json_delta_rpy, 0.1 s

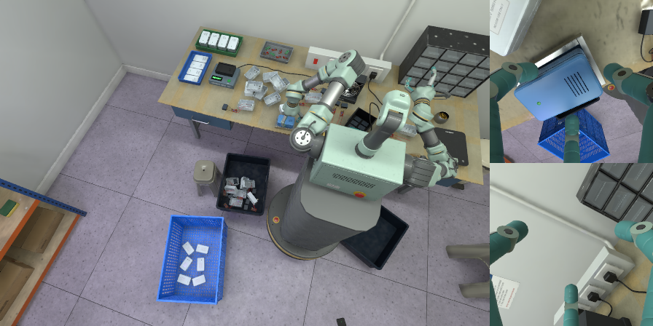R 601 -263 329, 100 -4 -2, -2 5 -100, 100, tips 0 -58 147, 50 29 146, -51 29 147. L 360 302 68, 3 -2 -100, 10 -99 3, 77, tips 0 46 147, 41 -23 147, -41 -22 147. Base. Camera -489 249 1275, 38 16 -91, 32 -95 -2

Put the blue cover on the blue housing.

{"right": {"grip": 0.70}, "left": {"position": {"x": 0.6, "y": 3.0, "z": 9.5}, "grip": 0.56}}
